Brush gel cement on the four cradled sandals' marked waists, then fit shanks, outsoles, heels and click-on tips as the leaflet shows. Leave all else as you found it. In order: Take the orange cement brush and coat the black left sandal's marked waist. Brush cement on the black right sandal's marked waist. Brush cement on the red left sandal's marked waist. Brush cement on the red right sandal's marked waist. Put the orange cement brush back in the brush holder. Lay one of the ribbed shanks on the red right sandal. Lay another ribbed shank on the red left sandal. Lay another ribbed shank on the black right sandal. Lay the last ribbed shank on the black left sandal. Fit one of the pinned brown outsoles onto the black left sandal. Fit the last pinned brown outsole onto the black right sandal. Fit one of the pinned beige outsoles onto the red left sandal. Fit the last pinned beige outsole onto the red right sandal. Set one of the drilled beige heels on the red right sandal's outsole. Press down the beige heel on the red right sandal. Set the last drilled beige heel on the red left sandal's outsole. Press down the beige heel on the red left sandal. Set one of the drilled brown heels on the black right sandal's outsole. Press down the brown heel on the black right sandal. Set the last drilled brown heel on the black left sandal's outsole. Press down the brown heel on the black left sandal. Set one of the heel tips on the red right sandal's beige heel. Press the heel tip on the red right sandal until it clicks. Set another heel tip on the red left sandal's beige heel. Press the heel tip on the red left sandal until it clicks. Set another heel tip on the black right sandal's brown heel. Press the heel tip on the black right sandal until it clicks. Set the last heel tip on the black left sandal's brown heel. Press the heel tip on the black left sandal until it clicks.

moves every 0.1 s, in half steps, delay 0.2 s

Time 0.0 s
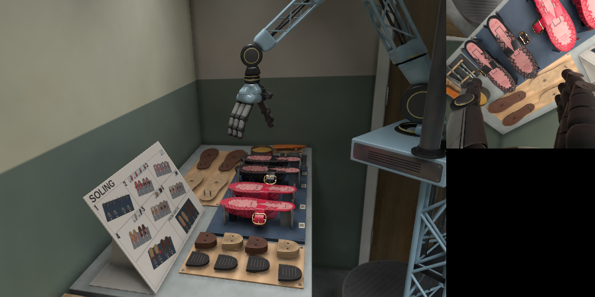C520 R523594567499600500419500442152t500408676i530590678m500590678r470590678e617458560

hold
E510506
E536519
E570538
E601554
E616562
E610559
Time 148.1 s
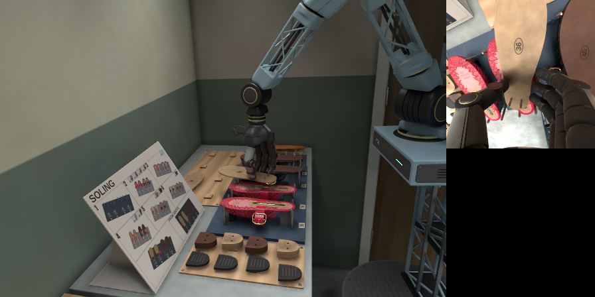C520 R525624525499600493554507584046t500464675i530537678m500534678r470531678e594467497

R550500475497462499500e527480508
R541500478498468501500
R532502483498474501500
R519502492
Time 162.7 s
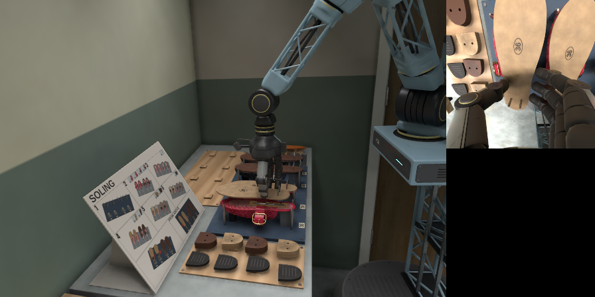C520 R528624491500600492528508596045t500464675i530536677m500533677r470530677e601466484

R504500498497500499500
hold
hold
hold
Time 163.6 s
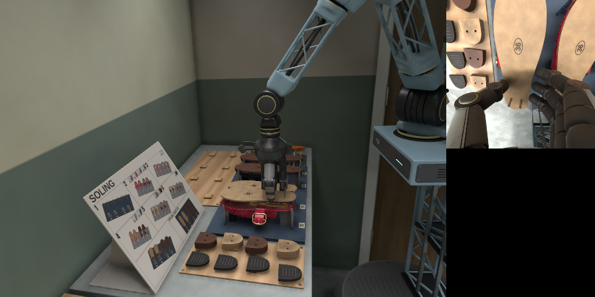C520 R530625489500600491524509597046t500464675i530536677m500533677r470530677e601466485

R498518501
R498518501
R500516500
R500512500
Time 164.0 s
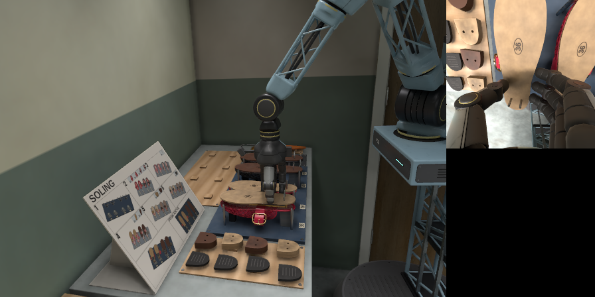C520 R530628489500600492524508597046t500464676i530536677m500533677r470530677e599467484

R500508500
hold
hold
hold
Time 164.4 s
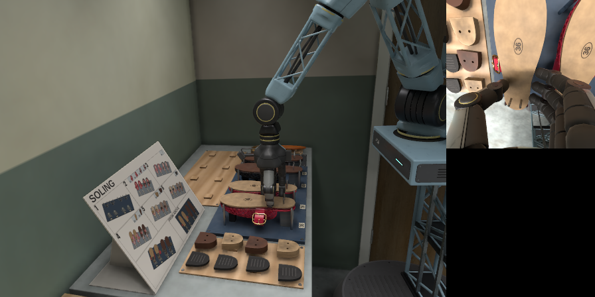C520 R529630489500600492524508597046t500464676i530536677m500533677r470530677e597468483

Rt500518495i500490499m500491499r500493499
Rt500505498i500499500m500501500r500504500
Rt500490500i500509501m500512501r500515501
Rt500484500i500513500m500516500r500519500
Rt500482501i500513500m500515500r500516501
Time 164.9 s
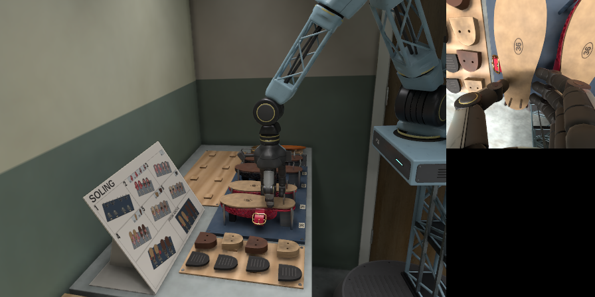C520 R529630489500600492524508597049t500464675i530538678m500536678r470534677e597468483

Rt500489500i500507500m500508500r500508500
hold
Rt500499500
hold
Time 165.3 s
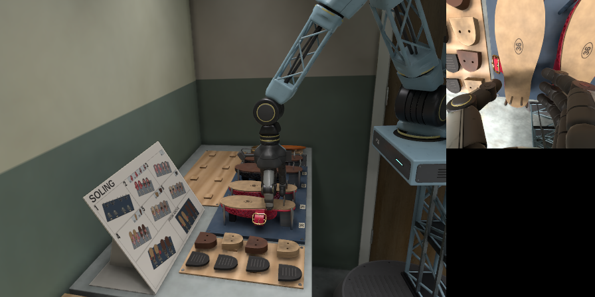C520 R529630489500600492524508597079t500448676i530550678m500550678r470549678e598468483

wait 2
R501502502
hold
R500504500
R500504500
hold
R500498500
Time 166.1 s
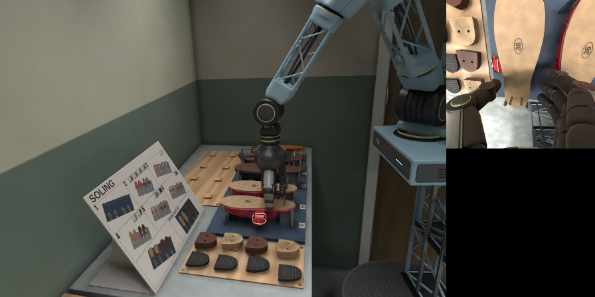C520 R530630489500600492524508597079t500448676i530550678m500550678r470549678e597469483

R500488500
R500476500
R500462500
R502452487
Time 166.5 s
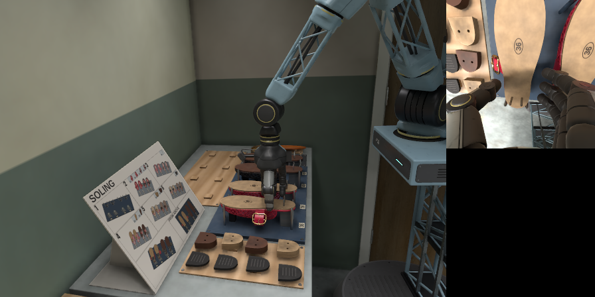C520 R529629489500600492524508597079t500448676i530550678m500550678r470549678e599468484

R504448469502500499500
R508456443
R512470416504500500500
R515488397507500501500
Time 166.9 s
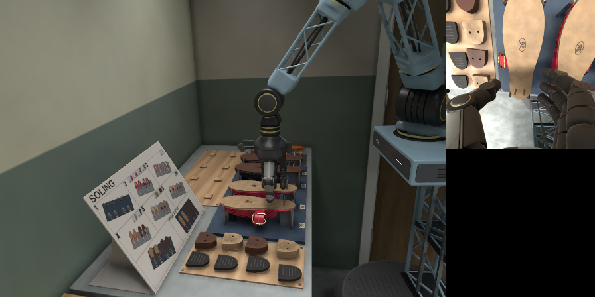C520 R530620485500600492525507597079t500448676i530550678m500550678r470549678e607464482

R516504385507500501500
R517520387507500501500
R513536398507500501500
R512554416
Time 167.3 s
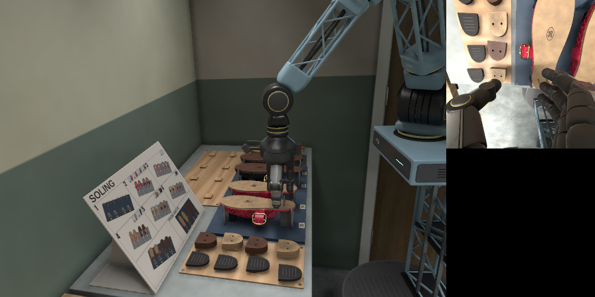C520 R533618465500600497525503597079t500448676i530550678m500550678r470549678e613466471

R508568439
R506570465500500500500
R503560485
R502542495e481524481
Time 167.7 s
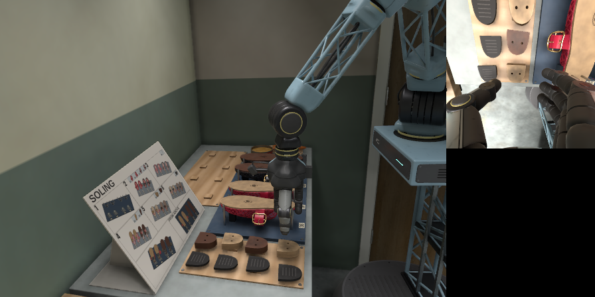C520 R535630449500600500525500597079t500448676i530550678m500550678r470549678e609474459

R500522500
R500508500
hold
hold
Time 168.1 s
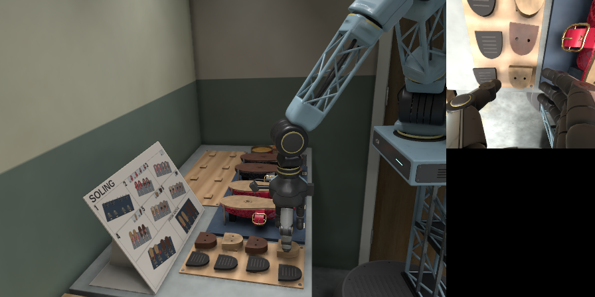C520 R536637448500600500525500597079t500448676i530550678m500550678r470549678e607477456

hold
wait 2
R501502502t500504500i500497500m500497500r500496500
R503506501500498500500t500505500i500495500m500495500r500495500
R502516499t500505500i500495500r500495500
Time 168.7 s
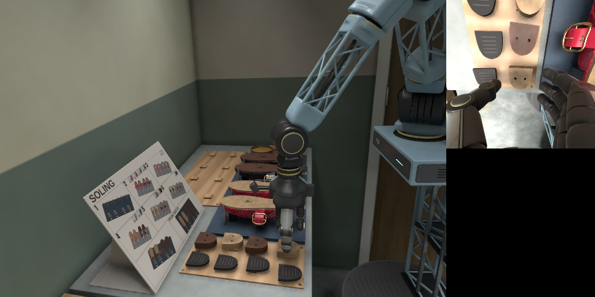C520 R535637448500600500525500597079t500448676i530550678m500550678r470549678e607477456

R502524499t500505500i500495500m500495500r500495500
R502530499t500505500i500495500m500495500r500495500
R502532499t500501500i500499500m500499500r500499500
R502528499t500507499i500496499m500496499r500497499
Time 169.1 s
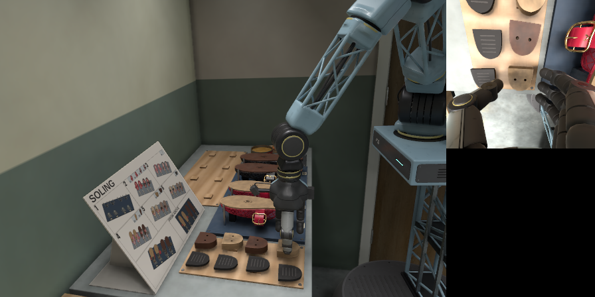C520 R536641448500600500524500597068t500453676i530545678m500545678r470544678e604480455

R500520500t500501500i500499500m500498500r500499500
R500510500t500505500i500497500m500497500r500497500
Rt500512498i500493499m500493499r500493499
R500500500t500500501i500499500m500499500r500499500
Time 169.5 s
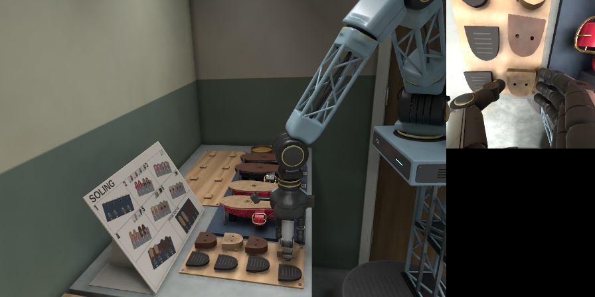C520 R536646447500600500524500597061t500457676i530542678m500541678r470541678e602482454

Rt500498500m500501500r500501500
Rt500494501
hold
Rt500505500i500497500m500496500r500497500
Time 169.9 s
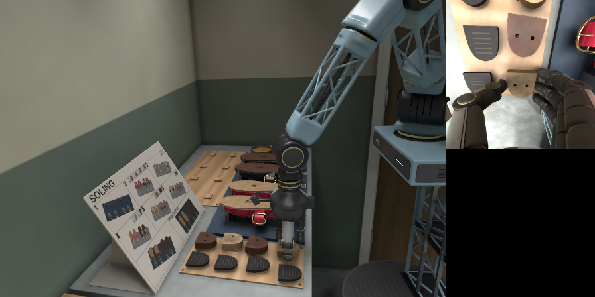C520 R536646447500600500524500597057t500459676i530540678m500539678r470539678e602482454

Rt500509500i500493500m500492500r500493500
Rt500511500i500490500m500489500r500490500
Rt500503499i500499500m500499500r500499500
Rt500511497i500496499m500496499r500498500
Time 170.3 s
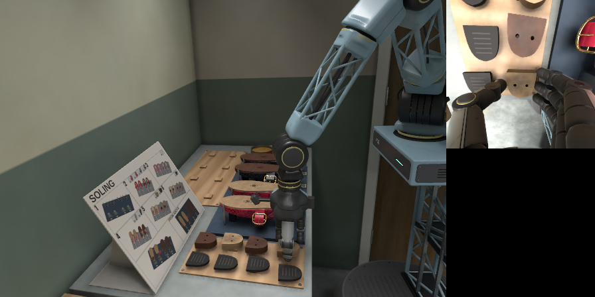C520 R536646447500600500524500597051t500462676i530537678m500536678r470536678e602482454

Rt500520493i500491497m500491497r500495498
Rt500523493i500488497m500488497r500491498
Rt500523493i500484497m500484496r500490498
Rm500482496r500493499
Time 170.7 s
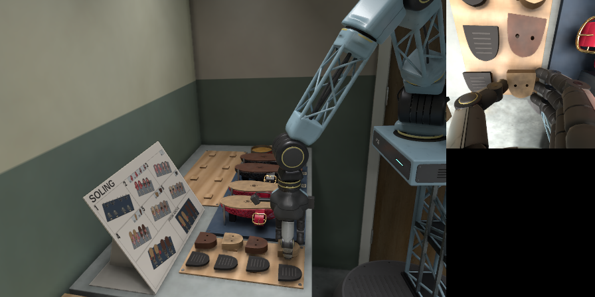C520 R536646447500600500524500597047t500466675i530537678m500537678r470530677e602482454

Ri500482496m500481496r500495499
hold
hold
R501494502
R501488502
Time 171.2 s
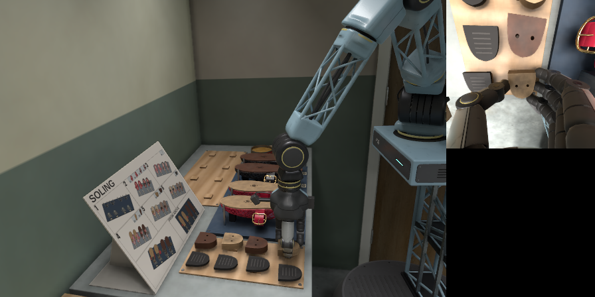C520 R536646447500600500524500597044t500468675i530535678m500536678r470524676e602482454

R500470500
R500450500
R502428504
R505412513
